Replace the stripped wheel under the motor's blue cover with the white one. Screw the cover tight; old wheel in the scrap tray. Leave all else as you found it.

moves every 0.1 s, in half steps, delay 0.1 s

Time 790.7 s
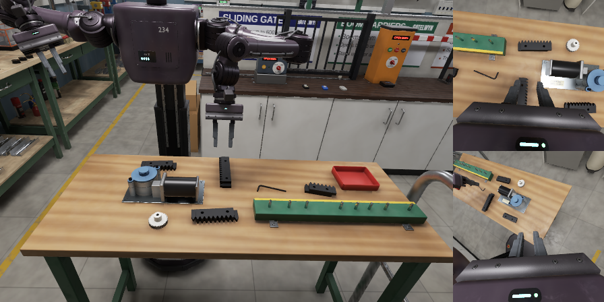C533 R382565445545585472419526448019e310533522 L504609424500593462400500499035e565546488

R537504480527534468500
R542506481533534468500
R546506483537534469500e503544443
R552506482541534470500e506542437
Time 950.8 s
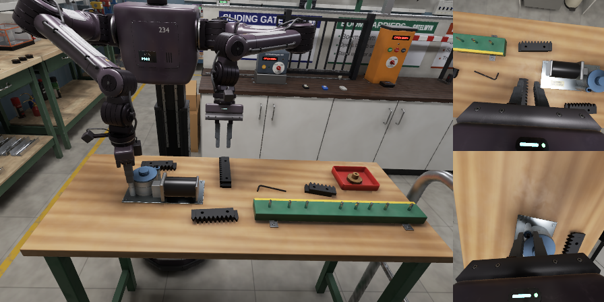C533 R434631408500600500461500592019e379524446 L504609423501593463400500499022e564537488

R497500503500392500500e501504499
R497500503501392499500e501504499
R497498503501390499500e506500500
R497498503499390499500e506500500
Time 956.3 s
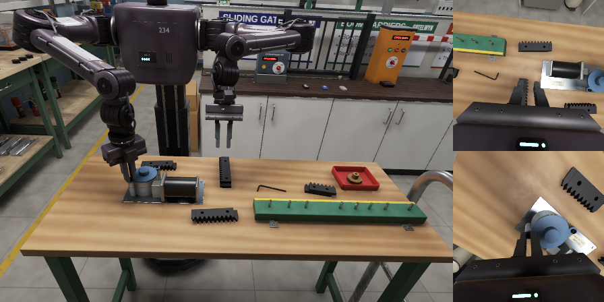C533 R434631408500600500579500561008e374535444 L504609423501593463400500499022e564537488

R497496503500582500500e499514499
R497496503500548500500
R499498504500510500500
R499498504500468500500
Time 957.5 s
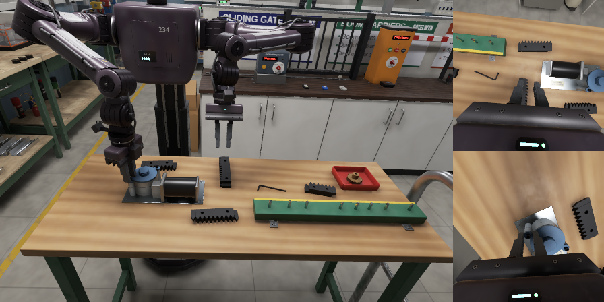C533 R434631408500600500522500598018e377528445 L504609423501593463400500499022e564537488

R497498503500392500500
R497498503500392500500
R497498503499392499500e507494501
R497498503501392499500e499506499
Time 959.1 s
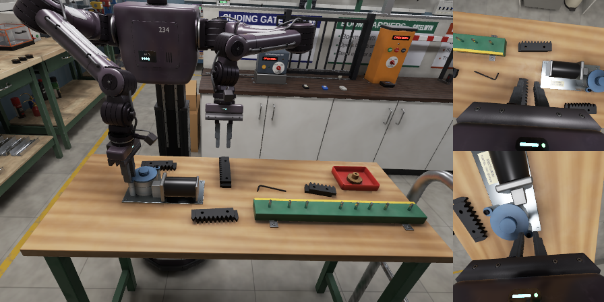C533 R434631408500600500497500400018e380522446 L504609423501593463400500499022e564537488

R499500501500394500482
R499500501500404500500
R499498501500418500500
R497498503500452500500
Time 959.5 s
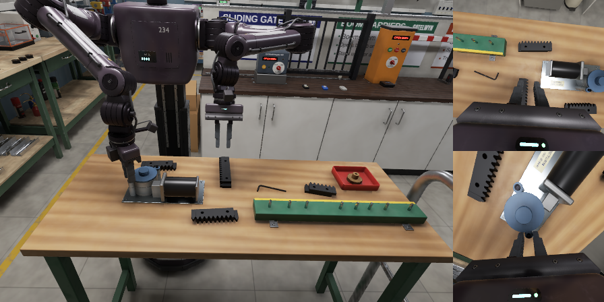C533 R434631408500600500574500433016e383518447 L504609423501593463400500499022e564537488

R497498503500484500500
hold
hold
hold
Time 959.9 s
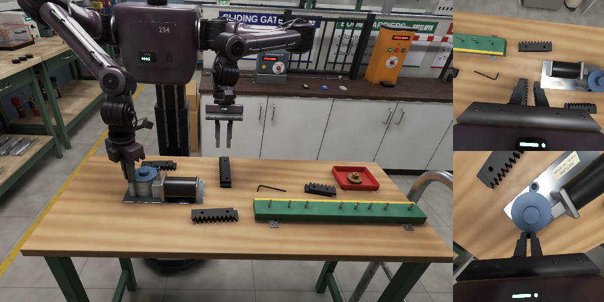C533 R434631408500600500583500444008e384518448 L504609423500593463400500499022e564537488

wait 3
R497500503
hold
hold
R497500503500532500500
R497500503500568500500
R497500503501588499500
R497500503501598499500
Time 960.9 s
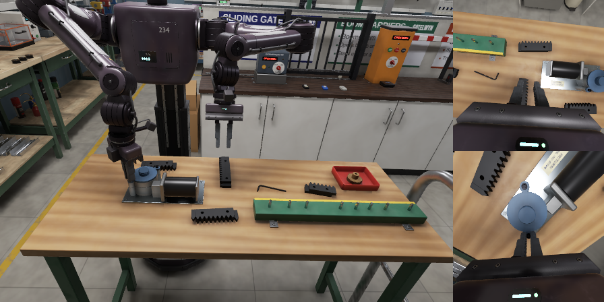C533 R434631408500600500560500420008e381521446 L504609423500593463400500499022e564537488

R497500503500604500500
R497500503500604500500
R497500503500604500500
R497500503500604500500
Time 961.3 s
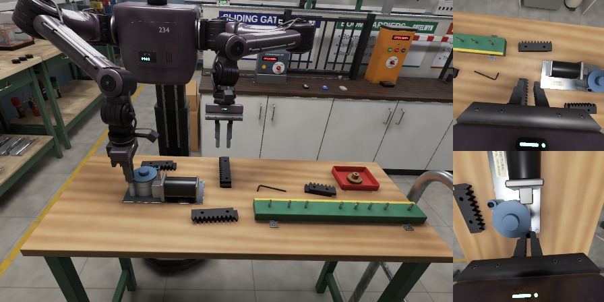C533 R434631408500600500495500400008e378526445 L504609423500593463400500499022e564537488

R497500503500604500500
R497500503500604500500
R497500503500604500500
R497500503500604500500e499512499
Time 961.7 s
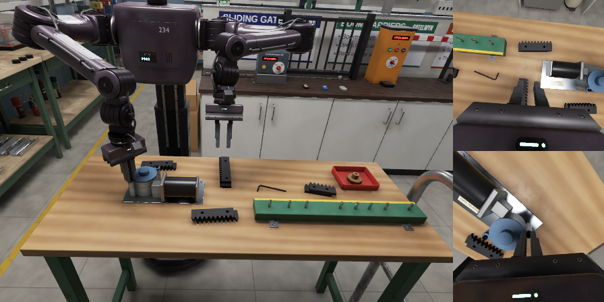C533 R434631408500600500425500433008e375533444 L504609423500593463400500499022e564537488

R497500503500604500500e504506498
R497500503500604500500e504506498
R497500503500606500500e503502500
R497500503500604500500e506498500
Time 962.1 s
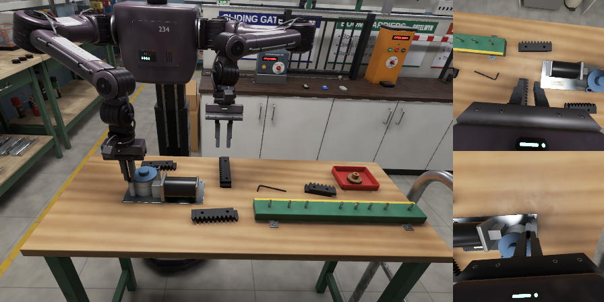C533 R434631408500600500400500507008e374535444 L504609423500593463400500499022e564536488

R497500503500604500500
R497500503500604500500e507504498
R497500503500604500500e508496500
R497500503500604500500e508496500
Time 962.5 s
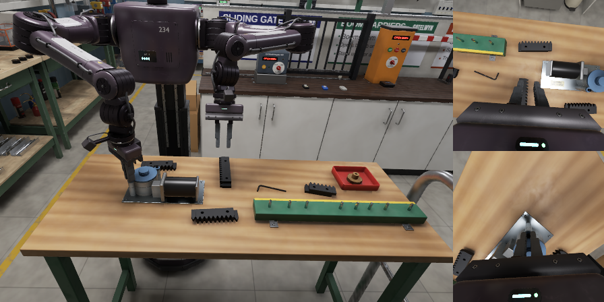C533 R434631408500600500443500582008e374535444 L504609423500593463400500499022e564537488

R497500503500604500500
R497500503500604500500e504506498
R497500503500606500500e508494500
R497500503500602500500e506498500
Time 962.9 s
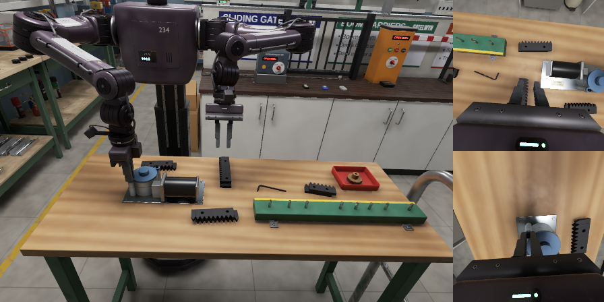C533 R434631408500600500509500600008e374535444 L504609423500593463400500499022e564537488

R497500503500594500500e504508498
R499500501500580500500e507504498
R499500501500546500500
R497500503500516500500
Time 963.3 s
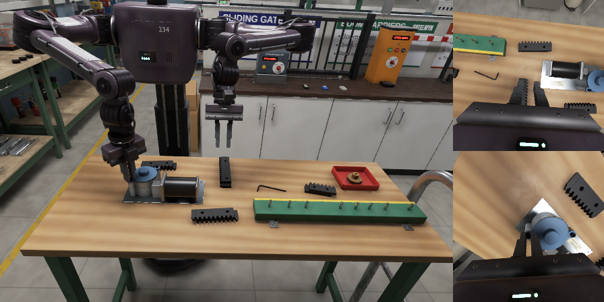C533 R434631408500600500574500568009e374535444 L504609423500593463400500499022e564537488

hold
hold
R497500503500500500510 L509502502501494501500
L521508501503484506500
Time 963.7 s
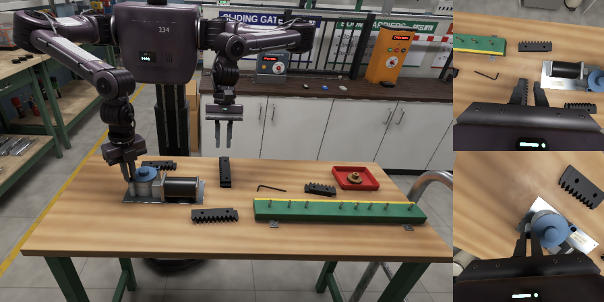C533 R434631408500600500576500565009e374535444 L504609423500593463400500499022e564537488

R497494503 L541518500507472510500
R497486503500498500500 L558526499513460512500
R492476503497492500500 L576532497516450515500
R485468505497482500503 L589538498518440516500
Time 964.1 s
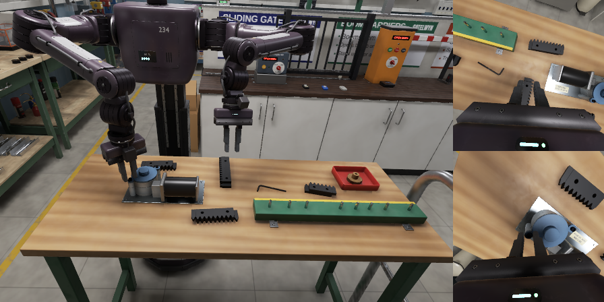C533 R433629409500600500575500566019e373534444 L515614422501595470404493473022e567540493

R471466508496464502500e478464509 L593540496519436515500
R457468512492446503500 L593542496519436515500
R440472515487428505500 L590546496517436511500
R431476518489416506500 L586548498519436506500
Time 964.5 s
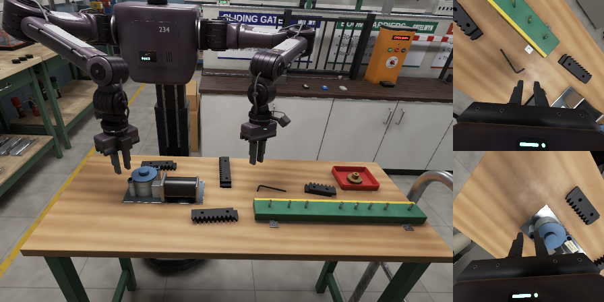C533 R426622410499600494549506587022e364525448 L536624421500599485429490430022e568542495

R426478518489410509500e438460535 L575544498517442505500
R426478518486408512500e438460541 L559540498513452504500
R427478520486408515500e438466543 L542528498510466501500
R427478520487408518500e441470546 L527516500506480500500
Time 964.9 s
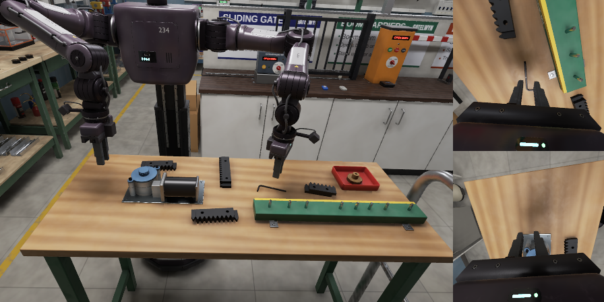C533 R410618414499599483483516597022e349517457 L552634420500600498463498407022e566544491

R424478520487408520500e431490551 L511508502503490500500
R426478521488408522500e420520554
R424478520488408525500e420528560
R426480518487412526500
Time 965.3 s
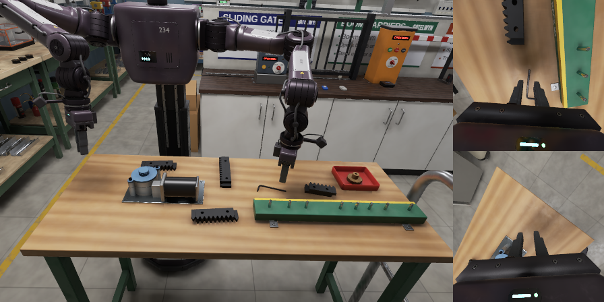C533 R394613418499596473422516561022e332519470 L554635420500600500470500405022e566545490

R436482517487422526500e439528563
R448484515490434523500
R462488511492452517500
R475492507495468512500 L500498500
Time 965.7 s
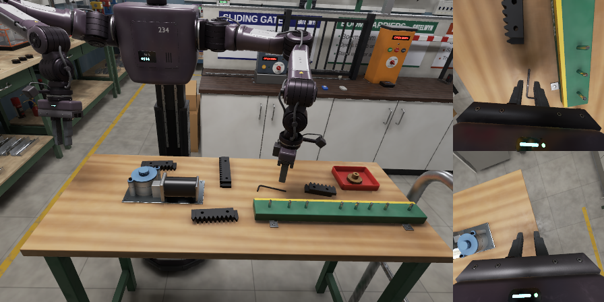C533 R381609421500593464400503509022e320524484 L554635420500600500469500405022e566545490

R486496503497484506500
hold
hold
hold
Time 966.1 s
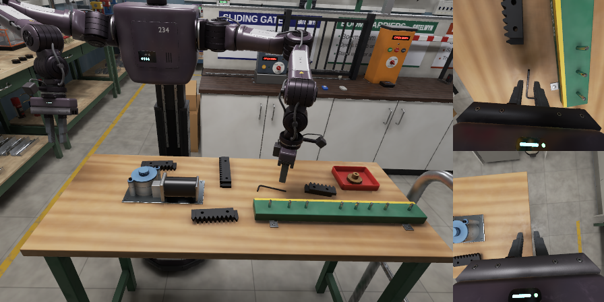C533 R379609421500593462400500499022e319525486 L554635420500600500469500405022e565545489

hold
L500504503
L500514503
L500528503
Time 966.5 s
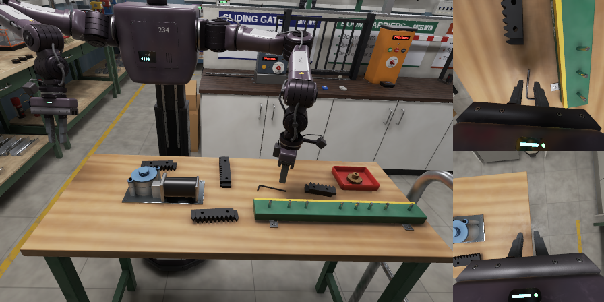C533 R379609422500593462400500499022e319525486 L554636420500600500469500405022e566545489

L500536503e494504489
L500538503
L500536500
L499528501
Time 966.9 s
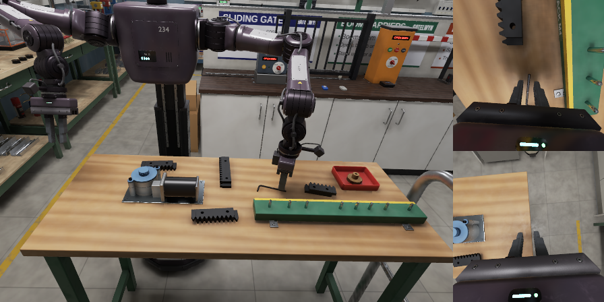C533 R379609421500593462400500499022e319525486 L555644420500600500469500405022e565546488

L497516503
R500498503 L500508503
L500504503
L499502501500498500497
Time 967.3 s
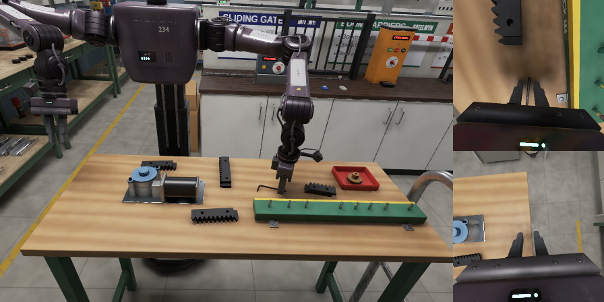C533 R379609422500593462400500499022e319525486 L554648420500600500469500405022e564547487

hold
L499502501500500500500
L499502501500500500478
hold
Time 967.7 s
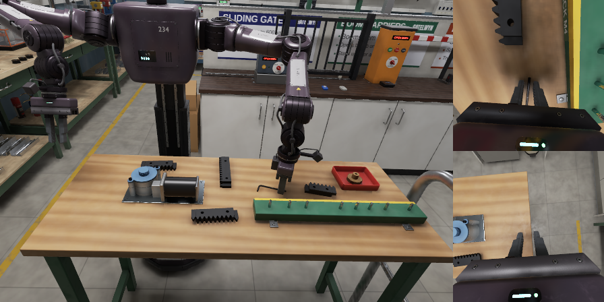C533 R379609422500593462400500499022e319525486 L554648420500600500470500405006e564548486

hold
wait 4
L499492504
L499478504
L493456502
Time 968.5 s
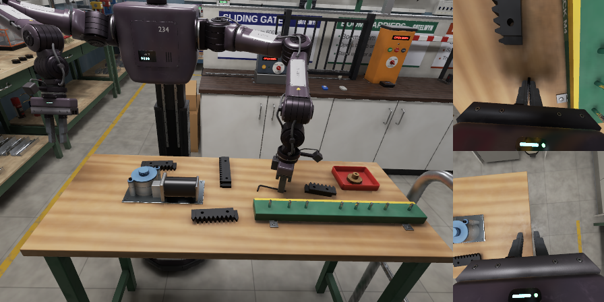C533 R379609421500593462400500499022e319525486 L554647420500600500470500405004e564547487

L486442503501496501500
L469436504504488504500
L449436502507482510500e492476485
Re503498497 L428442501510474512500e486466471
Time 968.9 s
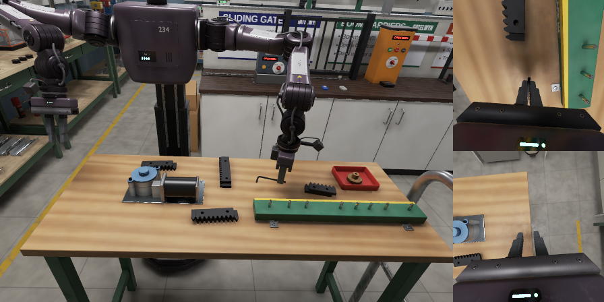C533 R379608422500593462400500499022e319524486 L550635420497600502476501403004e565543487

L411450502512468514500e482464467
L402454502515466514500e477464463
R500498503500500497500 L400458502516464515500e476458464
R511498502501502493500 L398462504518464516500e475466466
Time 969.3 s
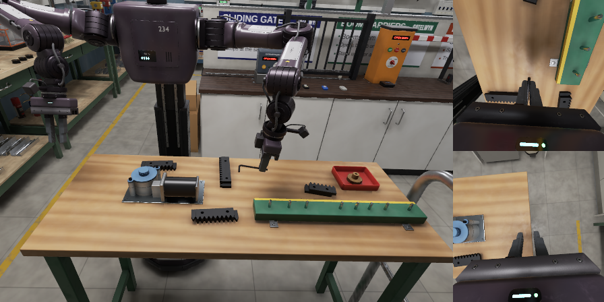C533 R379609421500593462400500499022e319524486 L533625420487599508496508400004e562537482

R527494498502504489500 L395466504518464516500e472476463
R551492495505508480500 L397474503519464515500e472486463
R572490493506512470500 L397478503520464513500
R590488491506516462500 L394478503525466512500
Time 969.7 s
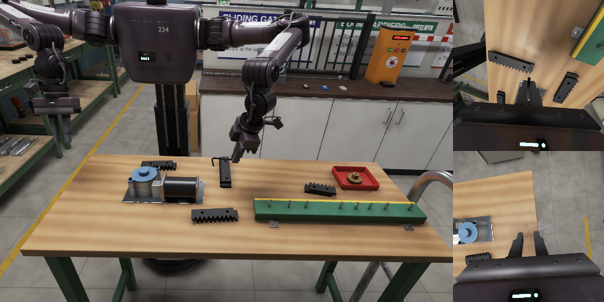C533 R385608421508593464400509502022e320524484 L510618420473595516522522405004e556531475

R604484490508518456500 L394476503526466510500
R609482489509518452500 L393478504524468509500e462500459
R610480487508520450500 L393478504526468510500e457496461
R609480489508520453500 L394476503527468509500e457506461
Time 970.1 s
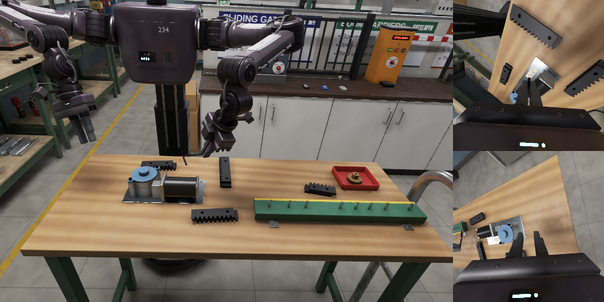C533 R407605418533589467410539517022e323526479 L487614420461589525542541419004e549532467

R604480487508518456500 L395476504527468509500e462522465
R593486485506514462500 L397478503527468509500e465526467
R577496487504512469500 L398478501527470509500
R556506489503508479500 L409478501526472507500
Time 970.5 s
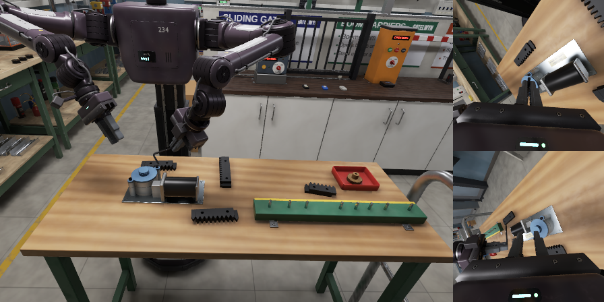C533 R432601414557575466432566532022e328531470 L460608420447578533557561445004e540537458

R539512490500504489500 L424482503521476506500
R527514492498502496500 L445486504514484505500
R518514495 L466492504507490504500
R511512497 L485496502
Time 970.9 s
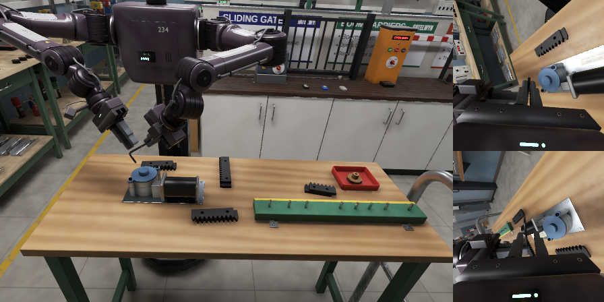C533 R440604412561571465438571535022e331533466 L446605420440572535561570463004e536541455

R508508500 L497498503500498500500
R503502500
hold
hold
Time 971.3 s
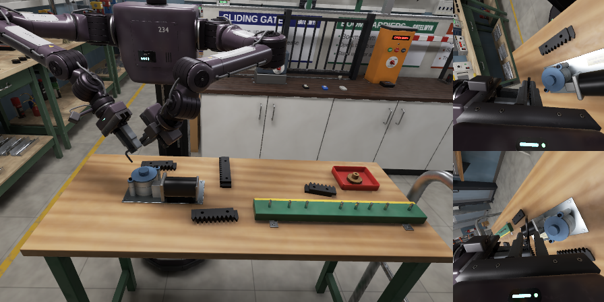C533 R441606411561571465438571534022e332534464 L444605420438571534562571465004e536542455

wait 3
R503500503 L501500501
hold
R501498501
hold
